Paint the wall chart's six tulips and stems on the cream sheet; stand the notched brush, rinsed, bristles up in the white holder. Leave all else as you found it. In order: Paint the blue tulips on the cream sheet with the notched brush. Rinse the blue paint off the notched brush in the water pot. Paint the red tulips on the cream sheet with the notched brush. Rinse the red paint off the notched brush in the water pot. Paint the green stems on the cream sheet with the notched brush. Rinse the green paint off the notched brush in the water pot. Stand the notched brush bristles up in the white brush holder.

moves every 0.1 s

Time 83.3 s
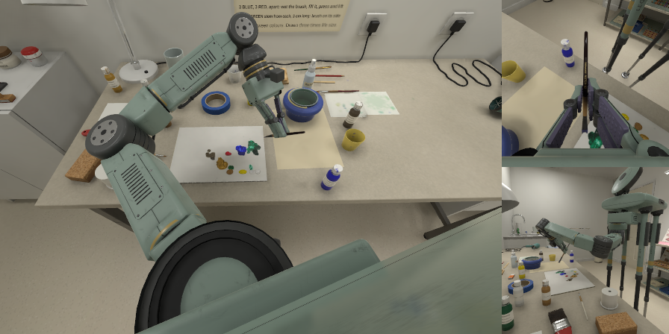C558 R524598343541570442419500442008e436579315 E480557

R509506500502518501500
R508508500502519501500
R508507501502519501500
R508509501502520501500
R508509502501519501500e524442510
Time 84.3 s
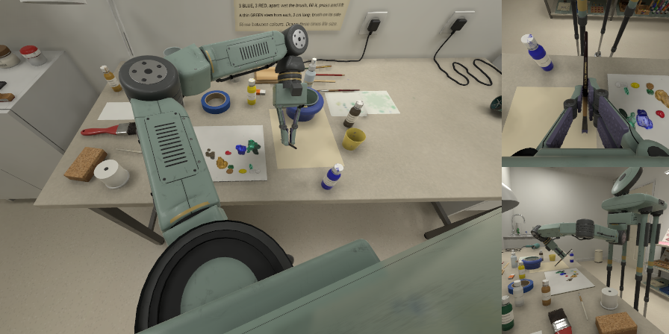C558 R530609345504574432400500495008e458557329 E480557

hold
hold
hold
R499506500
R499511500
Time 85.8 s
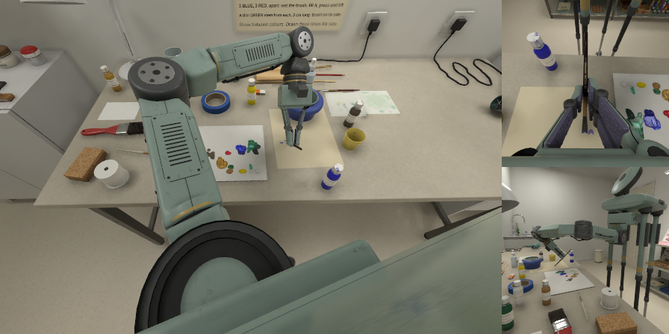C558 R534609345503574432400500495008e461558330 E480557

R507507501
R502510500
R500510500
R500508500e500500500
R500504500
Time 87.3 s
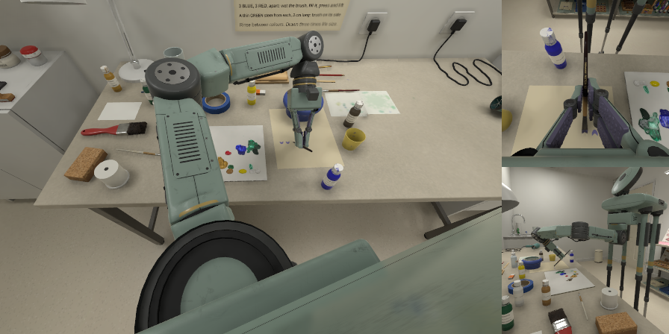C558 R541612345503574432400500495008e466560333 E480557

R500508500
hold
R500500500
R500490500
R500480501
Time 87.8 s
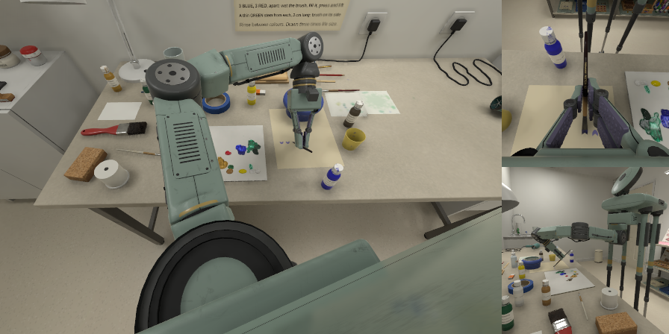C558 R541611345503574432400500495008e466560333 E480557

R501472503500497500500e501484498
R504469506499494499500e501482497
R508470513498489499500e502487498
R512473518498484499500
R513475521498482499500
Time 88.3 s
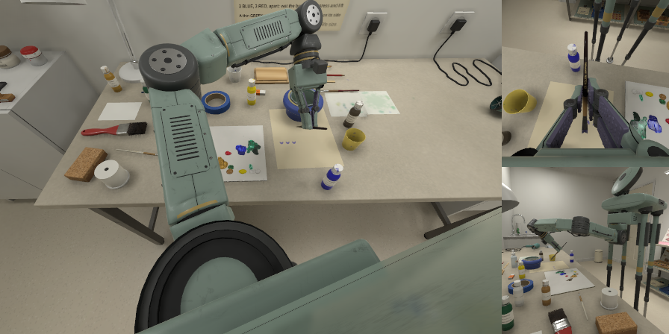C558 R545596351517572433403500476008e467554332 E480557

R513474522497481499500
R513475522497481499500
R512475523498481499500
R512477525498481499500
R512480527498482499500
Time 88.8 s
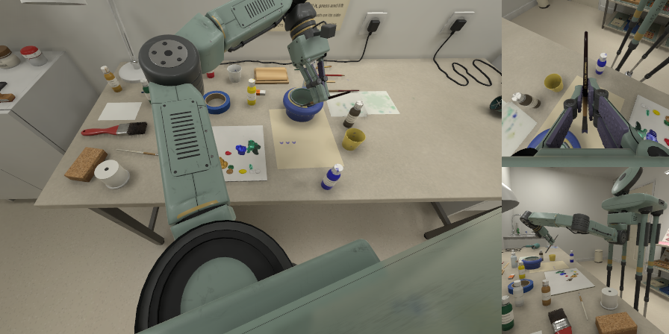C558 R550584363538569439415500447008e469550331 E480557

R512488530498482499500
R512495534498481498500e507498501
R511500537498481498500e508502502
R510502537499481498500
R510504537500481498500
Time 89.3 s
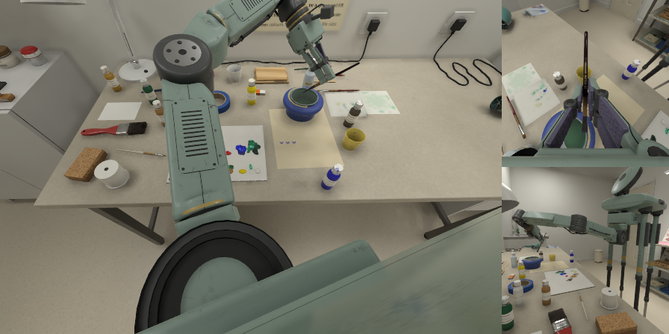C558 R557581383561565455441499420008e474551333 E480557

R509505537500482498500
R507509531499484498500
R505512524499488499500
R503509513500493499500
hold
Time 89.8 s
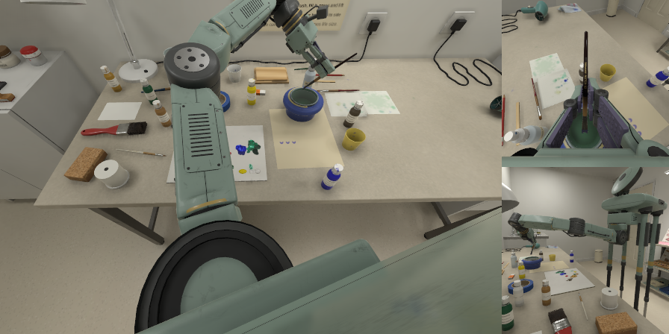C558 R560585395571563468459500409008e476555334 E480557

R500500500
hold
R499503499
R498515495
R496529491
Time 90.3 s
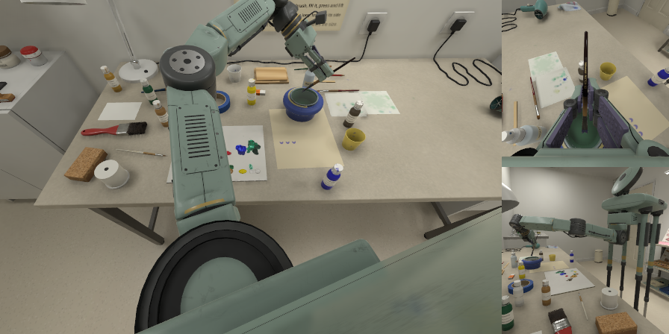C558 R559589394571563468459500409008e474555334 E480557

R494536489e479511496
R496533490
R506519497
R516507506
R516501516
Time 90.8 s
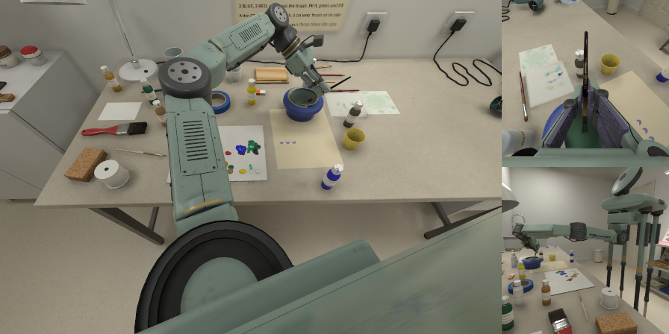C558 R562600393571563468459500409008e471561334 E480557

R508500523
R496499521
R486500511
R481500496
R483500483
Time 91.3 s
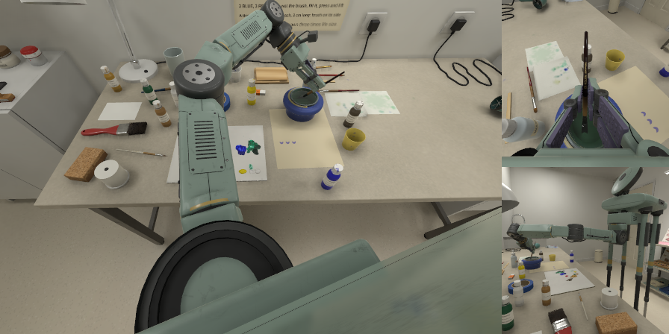C558 R557600398571563468459500409008e477562336 E480557

R493499477
R504499478
R514500490
R519500504
R516500516
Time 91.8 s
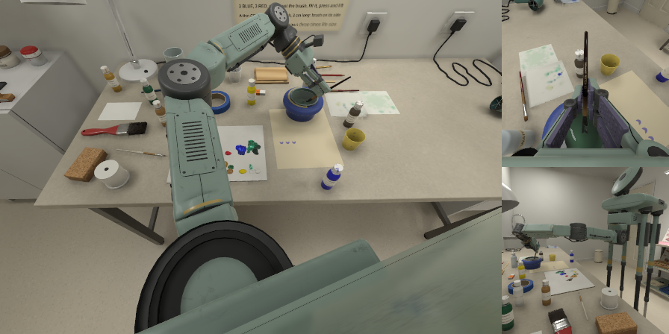C558 R562600393571563468459500409008e471561334 E480557

R508500524
R495501520
R486501511
R481500496e480495495
R483499484
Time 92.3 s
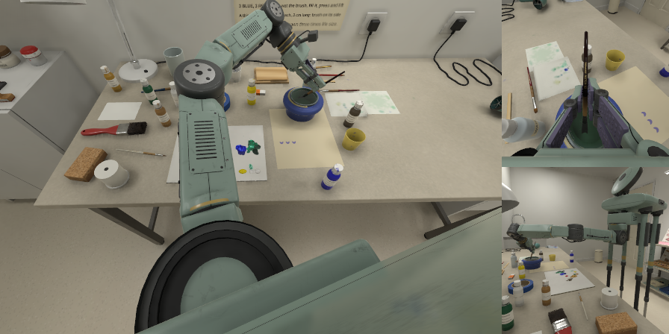C558 R558600399571563468459500409008e477562336 E480557

R492500477
R504500479
R514500490
R519499503
R516500516
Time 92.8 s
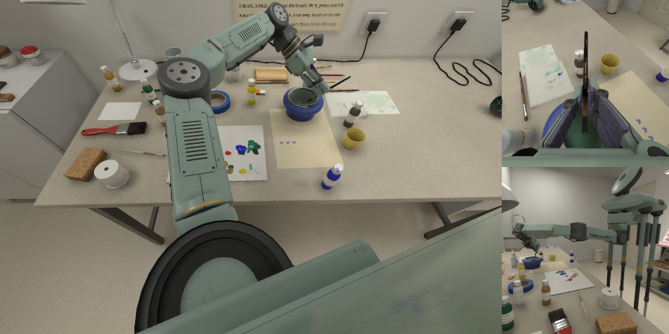C558 R562599393571563468459500409008e471561334 E480557

R509501524
R496501520
R486500511
R481500496
R483500483
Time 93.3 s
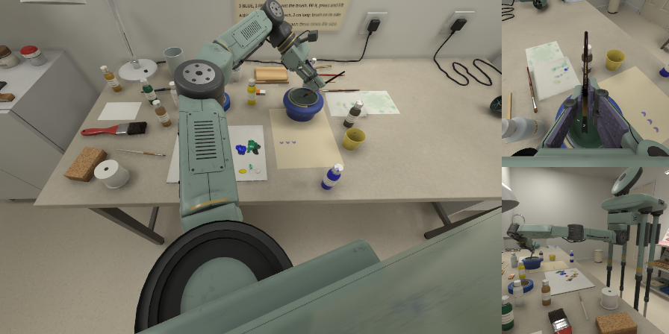C558 R557600398571563468459500409008e477563336 E480557

R492500477e467491490
R502497479
R507486491
R507473504
R506464511
